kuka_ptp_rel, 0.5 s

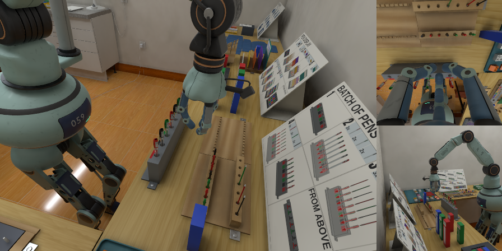R joints 8 29 96 1 50 113, 497 -74 963, -3 0 -100, -53 -85 2, 14, tips 0 -14 147, 13 8 147, -13 7 147. Torso joints 287. Base. Camera 548 -459 1270, -15 77 -62, 97 24 6

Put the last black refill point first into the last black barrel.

PTP_REL {A1 5.75, A2 12.20, A3 -25.15, A4 0.71, A5 12.36, A6 -6.56}
GRIP(13.9)
